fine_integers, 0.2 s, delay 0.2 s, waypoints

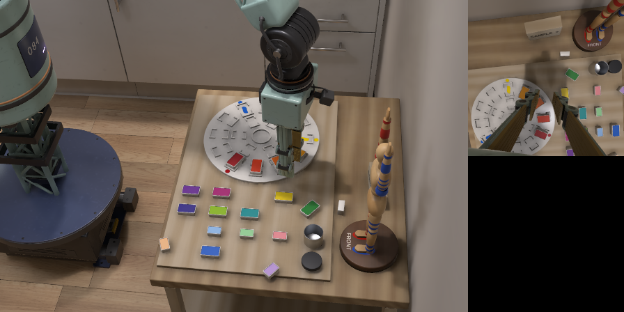R 833 -305 76, 0 0 -100, -24 -97 0, 38. Camera 903 -1215 1129, -14 65 -75, 99 14 -6
83332,-30479,7618,-31154,3779,-46,3823

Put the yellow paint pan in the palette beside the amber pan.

82528,-36327,6417,-31453,71,6,3823
